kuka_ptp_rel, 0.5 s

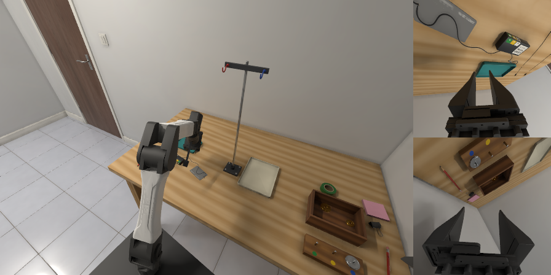R joints -11 -12 124 21 68 23, 421 -289 999, 74 24 -63, 17 83 53, 75. L joints -22 35 83 29 100 4, 524 512 883, 43 35 -83, -50 86 11, 30. Camera 23 51 1518, 63 46 -62, 59 -81 0

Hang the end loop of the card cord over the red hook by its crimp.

L: PTP_REL {A1 -5.84, A2 16.23, A3 -24.63, A4 12.34, A5 11.74, A6 27.11}
